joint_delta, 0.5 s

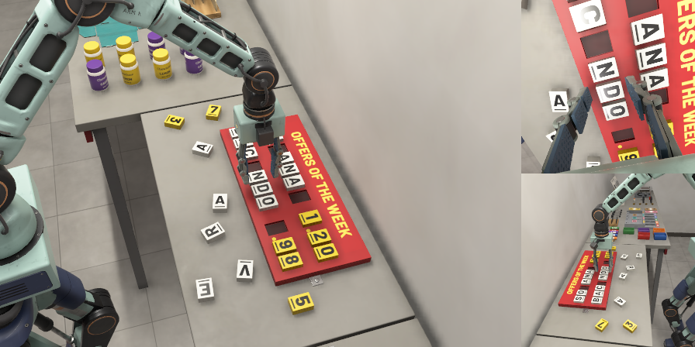R joints -18 41 -20 94 18 48 88, 564 30 70, 1 0 -100, 99 -13 1, 56. Torso joints 394. Base. Camera 208 -770 1007, 28 62 -73, 91 -41 0

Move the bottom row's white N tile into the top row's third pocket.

R476513501487502502531500 B500500500
